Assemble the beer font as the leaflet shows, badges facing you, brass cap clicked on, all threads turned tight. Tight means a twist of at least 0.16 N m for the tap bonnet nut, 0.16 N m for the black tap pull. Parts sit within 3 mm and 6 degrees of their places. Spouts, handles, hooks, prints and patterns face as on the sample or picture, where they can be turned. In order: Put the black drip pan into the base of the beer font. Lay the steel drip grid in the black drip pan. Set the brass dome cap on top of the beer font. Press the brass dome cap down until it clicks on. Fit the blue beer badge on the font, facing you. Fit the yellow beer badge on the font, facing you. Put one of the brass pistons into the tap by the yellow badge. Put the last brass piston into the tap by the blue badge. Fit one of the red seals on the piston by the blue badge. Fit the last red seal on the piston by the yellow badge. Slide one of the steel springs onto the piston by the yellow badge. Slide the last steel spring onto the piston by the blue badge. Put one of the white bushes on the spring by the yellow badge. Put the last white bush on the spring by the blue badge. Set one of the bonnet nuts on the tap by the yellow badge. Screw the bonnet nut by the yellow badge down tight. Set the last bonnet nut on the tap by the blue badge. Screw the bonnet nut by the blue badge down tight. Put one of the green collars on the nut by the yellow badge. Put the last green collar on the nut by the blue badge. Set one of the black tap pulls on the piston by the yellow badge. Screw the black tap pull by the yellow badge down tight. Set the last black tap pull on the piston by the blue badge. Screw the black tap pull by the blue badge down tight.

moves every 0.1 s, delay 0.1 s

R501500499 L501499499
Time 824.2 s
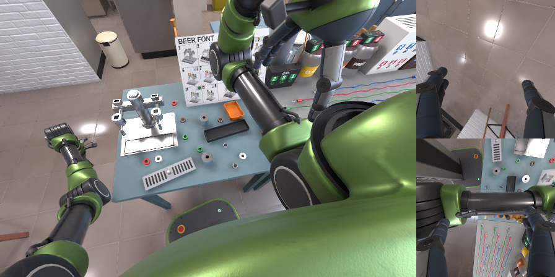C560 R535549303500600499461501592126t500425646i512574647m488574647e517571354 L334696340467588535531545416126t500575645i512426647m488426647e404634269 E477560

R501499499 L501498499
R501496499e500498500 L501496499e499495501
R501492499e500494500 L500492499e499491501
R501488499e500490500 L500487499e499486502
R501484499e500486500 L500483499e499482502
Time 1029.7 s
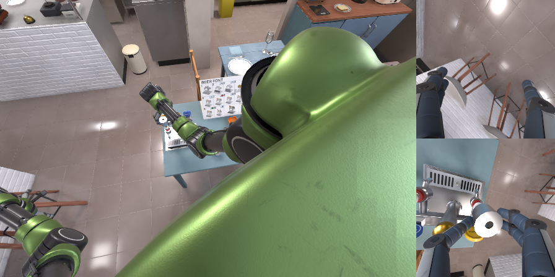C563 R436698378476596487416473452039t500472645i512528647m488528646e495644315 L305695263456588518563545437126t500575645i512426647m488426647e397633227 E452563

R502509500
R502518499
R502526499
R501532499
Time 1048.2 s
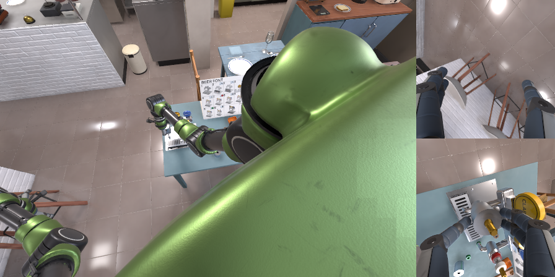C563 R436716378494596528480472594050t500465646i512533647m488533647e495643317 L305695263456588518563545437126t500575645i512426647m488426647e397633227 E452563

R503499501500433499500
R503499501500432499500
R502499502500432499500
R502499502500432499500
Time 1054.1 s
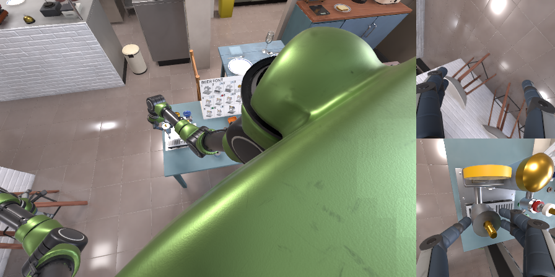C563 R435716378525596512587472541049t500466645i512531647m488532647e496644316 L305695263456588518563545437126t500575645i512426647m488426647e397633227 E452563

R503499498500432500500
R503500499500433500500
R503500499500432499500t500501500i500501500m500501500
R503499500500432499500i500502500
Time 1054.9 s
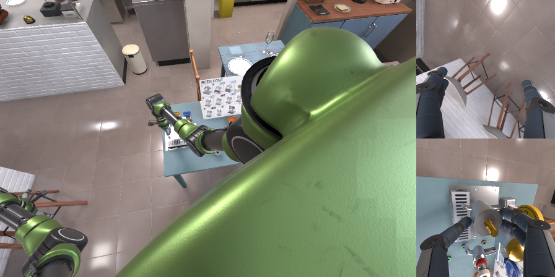C563 R436716378487596525452472583049t500466645i512533647m488532647e495643317 L305695263456588518563545437126t500575645i512426647m488426647e397633227 E452563

R503499502500432500500
R502499501500432499500
R502499502500432499500
R501499502501433499500
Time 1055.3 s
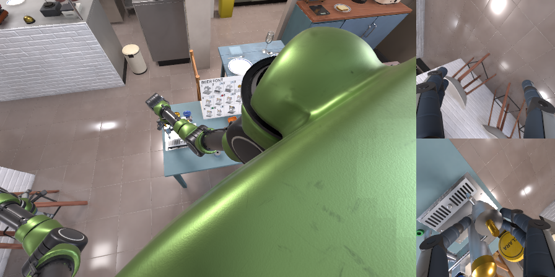C563 R436716378473596507407472522050t500466645i512533647m488532647e495643317 L305695263456588518563545437126t500575645i512426647m488426647e397633227 E452563

R501499501500441499500
R501499500501452499500
R501499500501470500500
hold
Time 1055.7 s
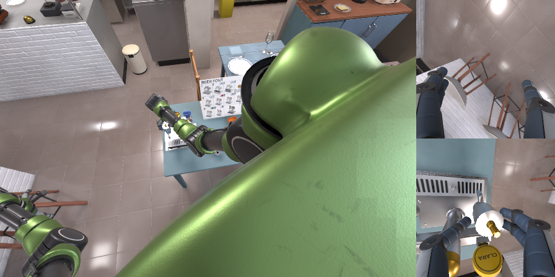C563 R436716378476596487415473455050t500466645i512533647m488533647e495643316 L305695263456588518563545437126t500575645i512426647m488426647e397633227 E452563

hold
R501499499500500500500
hold
Rt500504500i500496500m500496500
Ri500495500m500495500
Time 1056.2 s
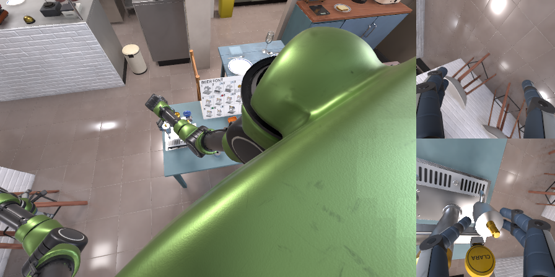C563 R436716378476596487417473452047t500467645i512532647m488532647e495643316 L305695263456588518563545437126t500575645i512426647m488426647e397633227 E452563

R501499499500501500500t500504500i500495500m500495500
Rt500504500i500501500m500501500
R502500500500502500500t500504501i500501500
R502500500t500504499i500496499m500495499
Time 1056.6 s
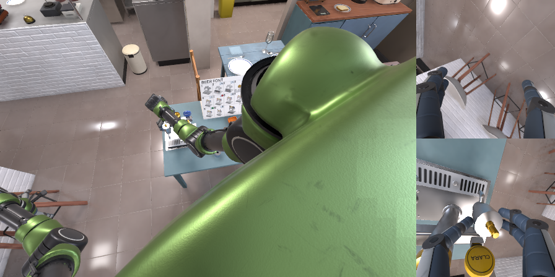C563 R436716378476596487416473453044t500470646i512532647m488532647e495643316 L305695263456588518563545437126t500575645i512426647m488426647e398633227 E452563

R502499500500504500500t500511497i500488497m500487497
R501499499500514501500t500517494i500482496m500481496
R502499498500528501500t500518494i500482495m500481495
R502499497499545501500t500519494i500482496m500481495
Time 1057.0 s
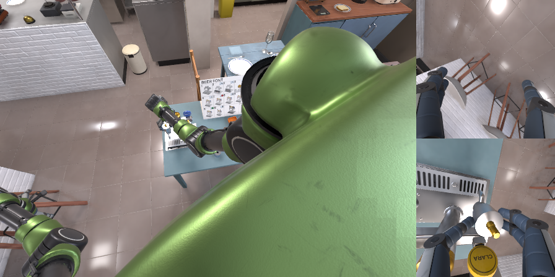C563 R436716378474596491410473466040t500472645i512529646m488529647e495643316 L305695263456588518563545437126t500575645i512426647m488426647e398633227 E452563

R502499497499559501500
R501499497499567501500
R501499497500568501500
R501499498499560500500
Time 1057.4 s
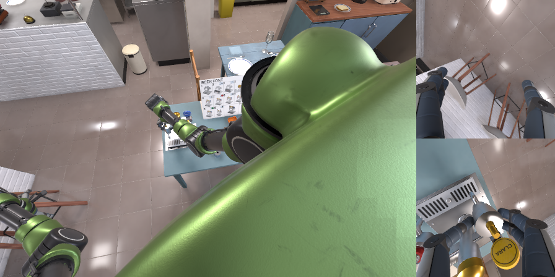C563 R436716377476596514415472544040t500472645i512529647m488529647e495643317 L305695263456588518563545437126t500575645i512426647m488426647e397633227 E452563

R501499499499549501500
R501499500499531501500
R502499500500515501500
hold
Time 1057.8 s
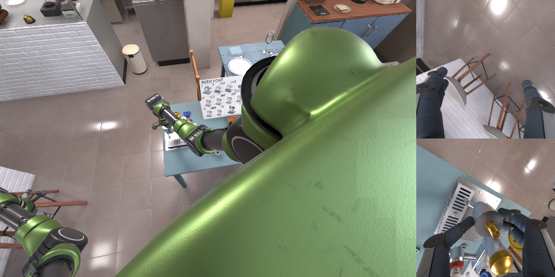C563 R436716377482596520436473572040t500472645i512529647m488529647e495643317 L305695263456588518563545437126t500575645i512426647m488426647e398633227 E452563

hold
hold
R502499500501509501500
R501499500501520501500
R501499500501533501500
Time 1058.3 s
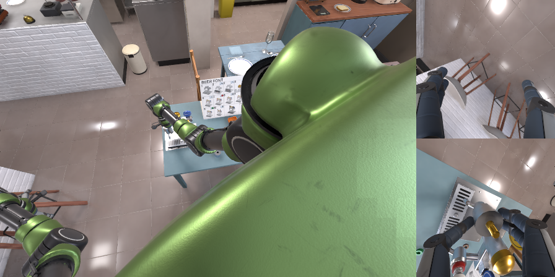C563 R436716377483596521440473575040t500472645i512529647m488529647e495643317 L305695263456588518563545437126t500575645i512426647m488426647e398633227 E452563

R500499500500542501500
R500499500500548501500
R500499500500549501500
R501499501500544501500
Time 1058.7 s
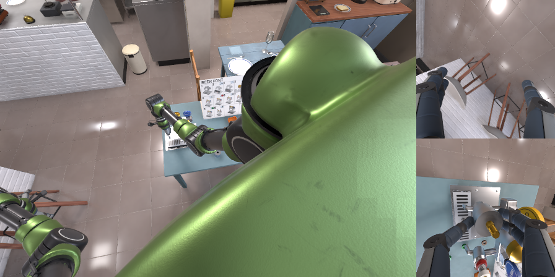C563 R436716377496596527483473595040t500472645i512529647m488529647e495643317 L305695263456588518563545437126t500575645i512426647m488426647e398633227 E452563

R501499501500536501500
R502499501501523500500
R502499500501511500500
hold
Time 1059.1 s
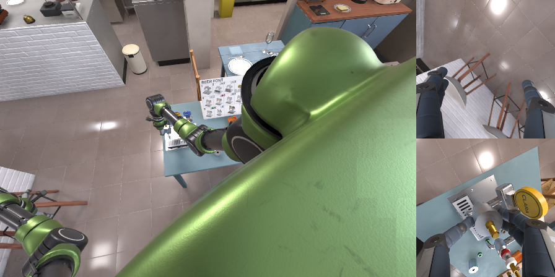C563 R435716377507596526521473594040t500472645i512529647m488529647e495643317 L305695263456588518563545437126t500575645i512426647m488426647e398633227 E452563

R503499500
hold
R503499500501502500500
R503499501501509500500
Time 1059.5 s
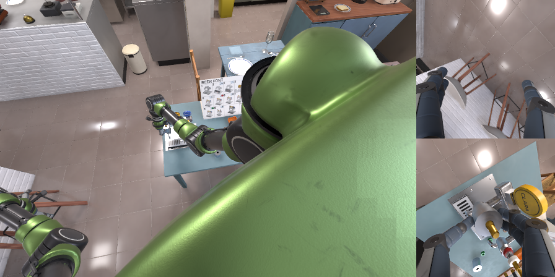C563 R435716377507596526522473594039t500472645i512529647m488529647e495643317 L305695263456588518563545437126t500575645i512426647m488426647e398633227 E452563

R502499501501519500500
R502499501501532500500
R501499501501542501500
R501499502501548501500
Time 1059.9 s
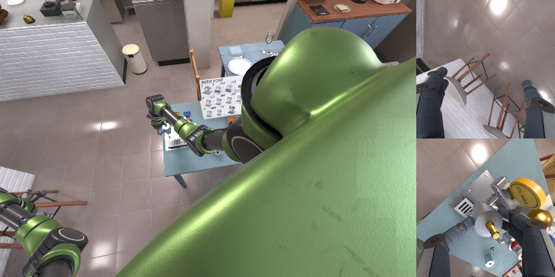C563 R435716377515596523551472582040t500472645i512529647m488528647e495643317 L305695263456588518563545437126t500575645i512426647m488426647e398633227 E452563

R501499502501549501500
R502499502501544500500
R502499501501536500500
R502500501501523500500m500484496
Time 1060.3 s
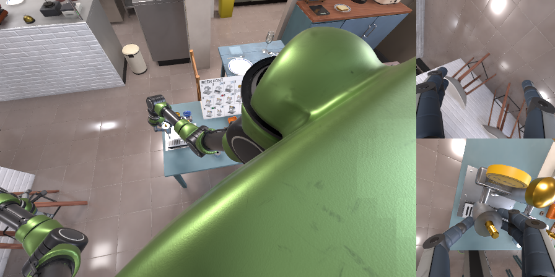C563 R435716377525596512585472544040t500471645i512528647m488528647e496643317 L305695263456588518563545437126t500575645i512426647m488426647e398633227 E452563

hold
hold
hold
R503500500501512500500
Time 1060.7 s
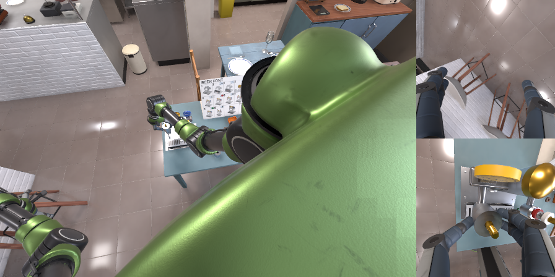C563 R435716378526596510589473535040t500471645i512528647m488528647e496643317 L305695263456588518563545437126t500575645i512426647m488426647e398633227 E452563

R503500501500527500500
R503500502500546500500
R503500503500557500500
R503500502501557500500
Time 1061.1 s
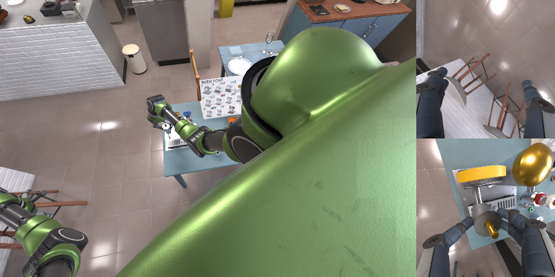C563 R435716378527596497596472493040t500471645i512527647m488528647e496644316 L305695263456588518563545437126t500575645i512426647m488426647e398633227 E452563

R503500502501548500500
R503500501501531500500
hold
hold
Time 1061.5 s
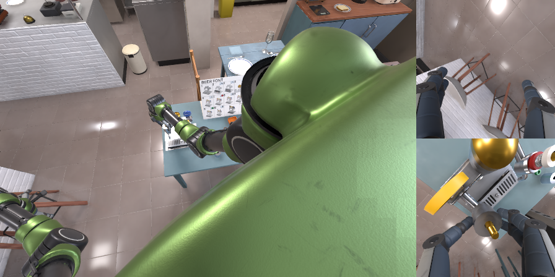C563 R435716378523596486583473451040t500471645i512527647m488528647e496644316 L305695263456588518563545437126t500575645i512426647m488426647e398633227 E452563

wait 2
Rt500510497i500492498m500492498
R503499500500499499500t500499500i500499500m500499500
R502499500500498499500t500499500i500501500m500501500
R502500500500496500500t500498500i500503500m500503500
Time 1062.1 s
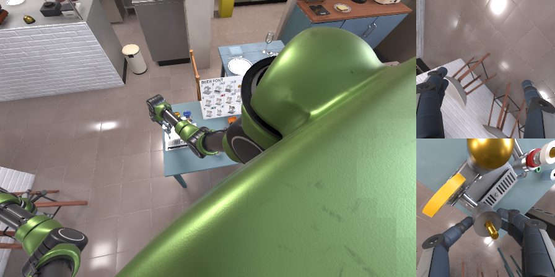C563 R435716378524596486583472452043t500468645i512528647m488528647e496644316 L305695263456588518563545437126t500575645i512426647m488426647e397633227 E452563

R501500499500486500500t500498500i500504500m500504500
R501500498500473500500
R501499497501456499500
R501499497501444500500
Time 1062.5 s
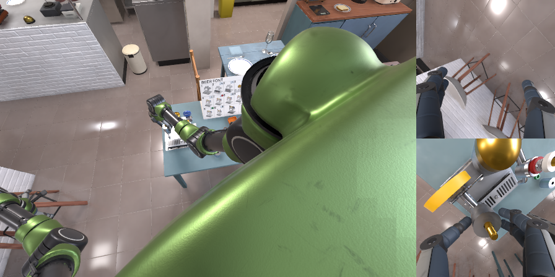C563 R435716378527596491591472470048t500466645i512531647m488532647e496644316 L305695263456588518563545437126t500575645i512426647m488426647e397633227 E452563

R501499497500436500500
R502499497500433500500
R502499497500432500500
R503500497500432500500
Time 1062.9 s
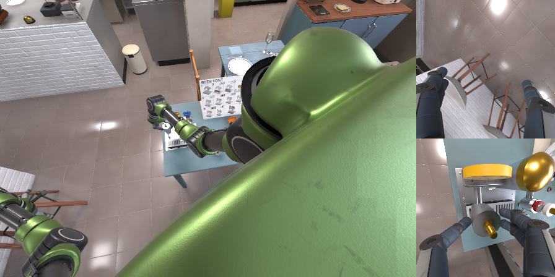C563 R435716378525596512587472541049t500466645i512532647m488532647e496644316 L305695263456588518563545437126t500575645i512426647m488426647e397633227 E452563

R503499498500432500500
R503499499500432499500t500501500i500502500m500501500
R503499499500432499500
R503499499500432499500i500501500
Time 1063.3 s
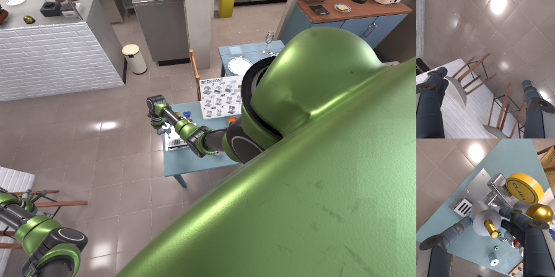C563 R436716377508596527528471592049t500466645i512532647m488532647e495643317 L305695263456588518563545437126t500575645i512426647m488426647e397633227 E452563

R504499500500433500500
R504499501500433499500t500499501
R504499501500432499500
R502499501500432499500
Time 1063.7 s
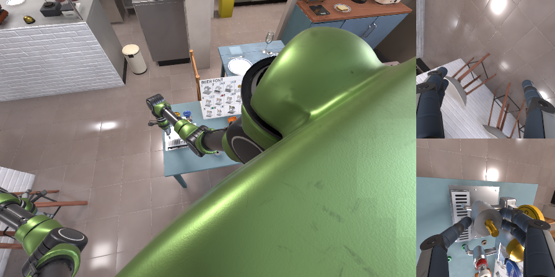C563 R436716378486596525453472583050t500466645i512533647m488533647e495643317 L305695263456588518563545437126t500575645i512426647m488426647e397633227 E452563

R502499501500432499500
R502499502500432499500
R502499502500432499500
R501499502500434499500
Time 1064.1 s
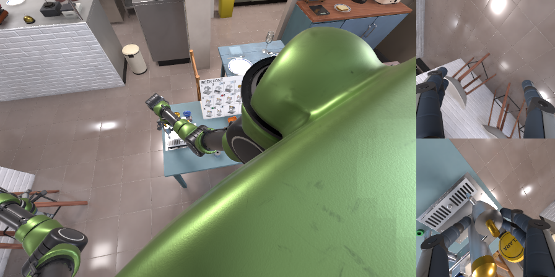C563 R436716378473596506406472522050t500465646i512533647m488533647e495643317 L305695263456588518563545437126t500575645i512426647m488426647e397633227 E452563

R501499501501441499500
R501499501501452500500
R501500500501470500500
R501499499500486500500
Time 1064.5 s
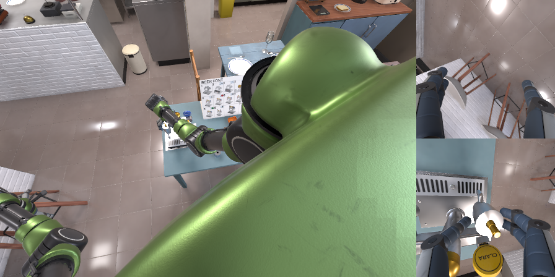C563 R436716378475596488413473458050t500465646i512533647m488533647e495643317 L305695263456588518563545437126t500575645i512426647m488426647e397633227 E452563

hold
R501499499
hold
Rt500505500i500496500m500496500
Rt500506500i500495500m500495500
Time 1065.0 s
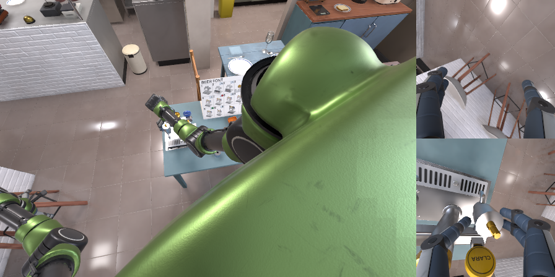C563 R436716378476596486416473452050t500466646i512533647m488533647e495643317 L305695263456588518563545437126t500575645i512426647m488426647e397633227 E452563

R501499499500501500500t500506500i500495500m500495500
Rt500506500i500500499m500501500
R502499500500502500500t500505499i500497499m500497499
Rt500512496i500491498m500490498
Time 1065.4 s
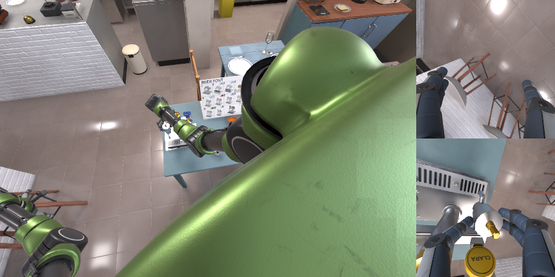C563 R436716378476596487416473453043t500471646i512531647m488531647e495643317 L305695263456588518563545437126t500575645i512426647m488426647e397633227 E452563

R501499499500503501500t500519493i500484496m500483496
R501499499500510501500t500520492i500482495m500481495
R502499498500520500500i500482495
R502499498500533500500
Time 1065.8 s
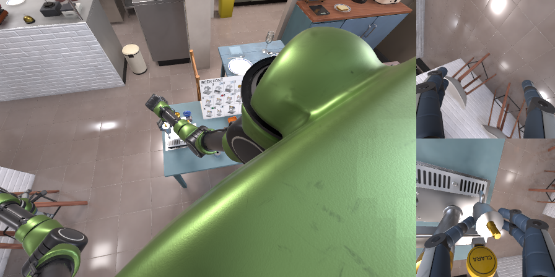C563 R436716378475596489411473463039t500473645i512530646m488530647e495643316 L305695263456588518563545437126t500575645i512426647m488426647e397633227 E452563

R502499498500543500500t500519494i500482496
R501499498500549501500
R501499498500549501500
R501498498499544501500
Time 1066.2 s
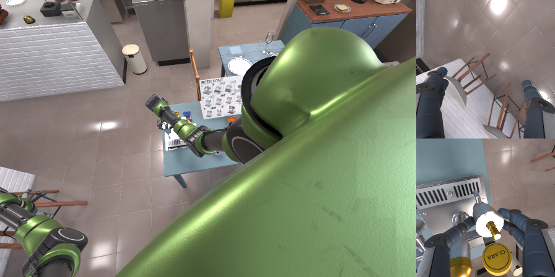C563 R436716378473596503404473506039t500473645i512529646m488530647e495643317 L305695263456588518563545437126t500575645i512426647m488426647e397633227 E452563

R501498499499536500500
R501499500499523500500
R501499500500512501500
hold
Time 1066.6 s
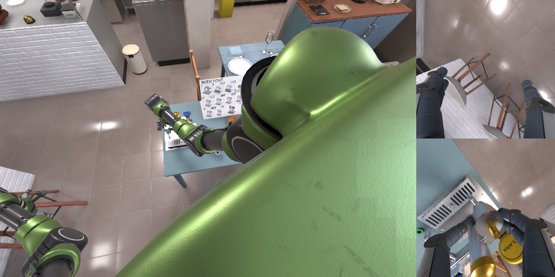C563 R436716378477596513413474542039t500473644i512530647m488529646e494642317 L305695263456588518563545437126t500575645i512426647m488426647e397633227 E452563

hold
R501499499
hold
hold
R501499499500508501500
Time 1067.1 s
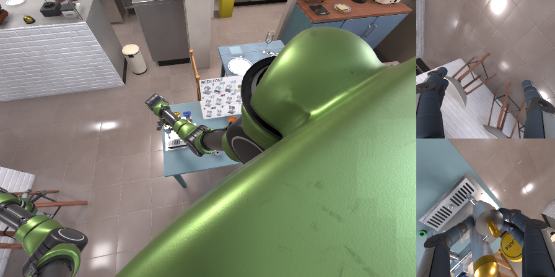C563 R436716378476596513414473543039t500473644i512530647m488529646e494643317 L305695263456588518563545437126t500575645i512426647m488426647e397633227 E452563

R501499498500515501500
R500499498500521501500
R500499498500522501500
R501499499500516501500
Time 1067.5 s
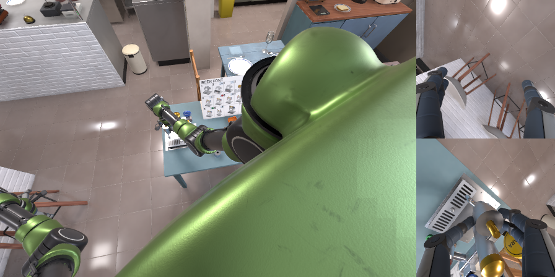C563 R436716377479596517424473559039t500473644i512529647m488529647e494643317 L305695263456588518563545437126t500575645i512426647m488426647e398633227 E452563

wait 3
Rt500514496i500487496m500486496
R502498501t500505499i500495499m500495499
Rt500499500i500501500m500501500
Rt500498500i500502500m500502500
